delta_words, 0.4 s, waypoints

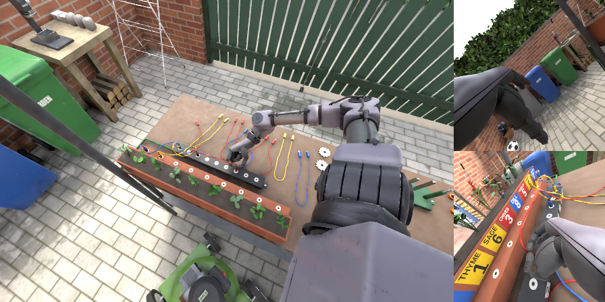R 42 706 318, -9 50 -86, -93 28 25, 0, tips 15 39 108, 21 53 110, 5 45 63, -12 43 56, -28 40 51. L -374 644 -237, -50 83 24, 66 54 -52, 96, tips 15 12 123, 26 -105 124, 5 -106 125, -16 -106 122, -40 -102 103. Base. Head -63 60. Camera 782, 0 87 50, 100 0 0

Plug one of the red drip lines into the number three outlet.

R down 11 tipleft 1t502504498i500495497m500500500r500500500l500500500 L right 0 E500500
